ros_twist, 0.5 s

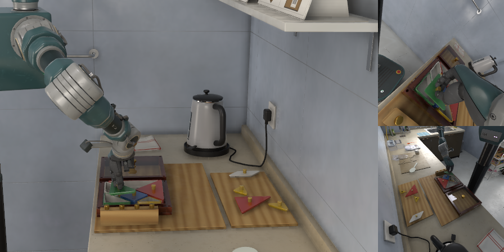R 271 -173 96, 11 6 -99, 10 99 7, 5, tips 15 35 125, 24 56 126, 6 55 125, -10 42 56, -22 41 51. Base. Camera -150 -1790 744, 35 90 -27, 93 -36 2

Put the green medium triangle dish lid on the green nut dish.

twist: {linear: {x: -0.023, y: 0.011, z: -0.027}, angular: {x: 0.00, y: -0.01, z: 0.13}}
gripper: {position: 0.000}
thumb: {thumb_x: 0.000, thumb_y: 0.000, thumb_z: 0.000}
index: {index_x: 0.000, index_y: 0.000, index_z: 0.000}
middle: {middle_x: 0.000, middle_y: 0.000, middle_z: 0.000}
ring: {ring_x: 0.000, ring_y: 0.000, ring_z: 0.000}
little: {little_x: 0.000, little_y: 0.000, little_z: 0.000}
cmd_vel: {linear: {x: 0.000, y: 0.000}, angular: {z: 0.000}}
